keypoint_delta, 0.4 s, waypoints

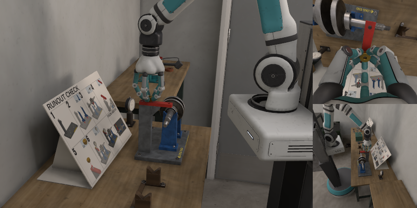R -11 423 1252, 0 100 0, -83 0 -56, 23, tips 0 -19 147, 19 -6 146, 12 16 147, -12 15 146, -18 -6 145. Base. Camera 657, 1 34 94, 100 -3 0

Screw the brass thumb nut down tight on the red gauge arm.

R500500500491499483508499516t500510495i488503495m491489493r509490494l510503495 B500500500
